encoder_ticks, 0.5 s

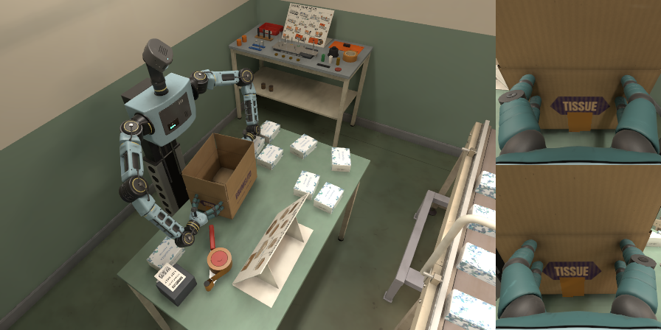R joints 70 49 -123 61 12 88 130, 424 -199 129, -17 98 -3, 98 17 3, 112, tips 19 -67 131, 19 66 131, -19 66 131, -19 -65 131. L joints 69 65 -126 101 26 54 110, 366 130 129, 17 -98 -4, -98 -17 -3, 112, tips 18 68 130, 19 -69 130, -19 -67 130, -19 67 130. Torso joints 805. Base. Camera 1156 -841 1338, -42 56 -72, 83 55 -6
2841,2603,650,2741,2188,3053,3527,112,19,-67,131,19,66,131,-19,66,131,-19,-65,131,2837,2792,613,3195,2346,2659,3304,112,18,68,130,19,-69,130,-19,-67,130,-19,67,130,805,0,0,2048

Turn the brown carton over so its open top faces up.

2855,2628,663,2749,2123,3017,3565,112,19,-67,131,19,66,131,-19,66,130,-19,-67,130,2847,2837,626,3217,2268,2607,3385,112,19,65,131,19,-67,130,-19,-67,130,-19,67,130,806,0,0,2048
